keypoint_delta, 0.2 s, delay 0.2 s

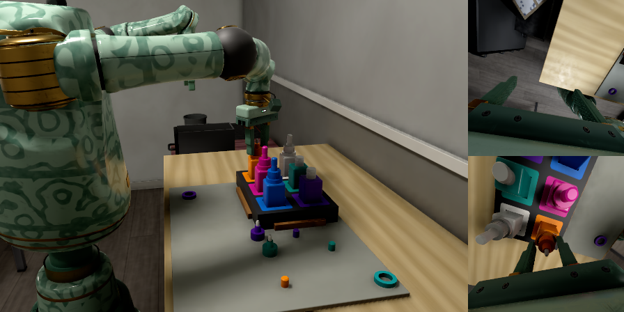R 57 320 982, 0 100 0, -76 0 -65, 41. L -158 196 1328, 1 100 0, 24 0 -97, 110. Base. Camera 449, -1 33 94, 100 2 0

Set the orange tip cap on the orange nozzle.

R500460484494499507507499494 L500500500 B500500500
